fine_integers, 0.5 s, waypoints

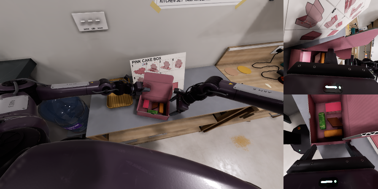R 468 -113 79, -1 43 -90, 100 2 0, 99. L 528 62 144, 48 -73 -48, 2 -54 84, 0. Base. Head 13 54. Camera 124 16 656, 57 13 -81, 22 -98 0
46782,-11306,7868,-19504,-19939,-4407,9921,52772,6210,14402,20957,3106,5325,0,0,0,0,2197,9485

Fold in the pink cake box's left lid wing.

46683,-11387,7132,-19576,-20045,-4307,9932,48863,9139,13634,23053,303,2869,0,4,-9,0,2195,9486
